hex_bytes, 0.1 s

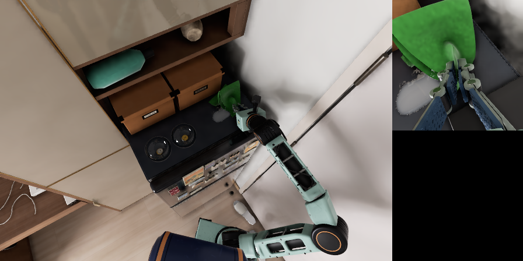R 169 827 508, -18 65 74, 97 -1 25, 5. Camera 2189, -1 90 43, 100 1 0

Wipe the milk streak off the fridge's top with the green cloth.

7E47927E0800800800FFF
